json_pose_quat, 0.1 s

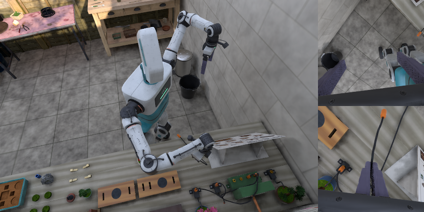R 495 -212 194, 0 -4 -100, 23 97 -4, 5. L 309 314 442, 0 0 -100, 0 -100 0, 128. Base. Camera 495 -592 1273, -31 47 -83, 87 48 -6
{"right": {"position": [0.495, -0.212, 0.194], "rotation": [0.001, 0.117, 0.993, -0.022], "gripper": 0.005}, "left": {"position": [0.309, 0.314, 0.442], "rotation": [0.000, -1.000, 0.000, 0.000], "gripper": 0.128}, "base": [0.000, 0.000, 0.000]}

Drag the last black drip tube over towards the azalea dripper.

{"right": {"position": [0.507, -0.220, 0.173], "rotation": [0.003, 0.044, 0.999, -0.028], "gripper": 0.000}, "left": {"position": [0.308, 0.314, 0.442]}}
